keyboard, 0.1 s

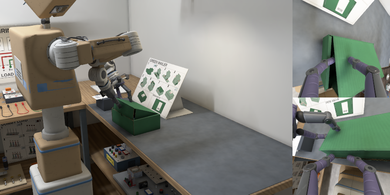R -166 537 1585, 29 80 52, 53 32 -78, 31, tips 0 -25 146, 0 23 146. L -113 553 1672, 47 84 -28, 55 -53 -65, 32, tips 0 25 145, 0 -24 146. Base. Camera 659, -1 30 95, 100 2 0

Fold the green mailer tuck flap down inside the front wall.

R> a3 r2 s4 k2 L> thumb 0 2 1 index 0 -2 0
